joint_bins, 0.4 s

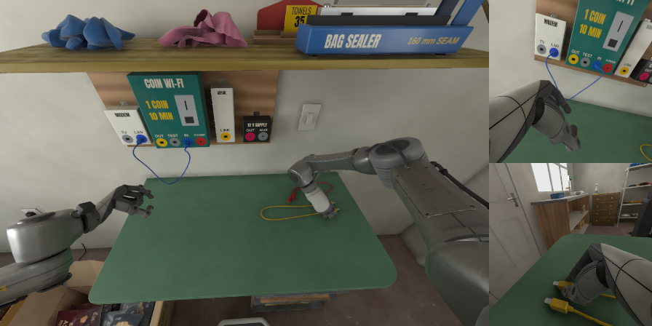R joints 71 42 -109 60 -88 99 42, 532 -406 16, 5 -64 -76, -100 -7 0, 1, tips 16 36 135, 18 58 136, 7 47 71, -11 44 63. L joints -7 84 -30 141 2 -31 129, 475 271 210, 25 -70 -67, -94 -33 0, 14, tips 16 -29 122, 18 -73 123, 7 -47 80, -11 -43 71. Torso joints 786. Base. Head -3 42. Camera 138 -3 671, 74 -4 -67, -5 -100 0

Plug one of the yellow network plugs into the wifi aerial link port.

130 130 128 131 128 129 129 0 128 128 128 128 128 128 128 129 126 128 129 127 127 128 128 128 128 128 128 36 128 128 128 128 128 128 128 128 128 128 128 128 128 128 128 128 128 128
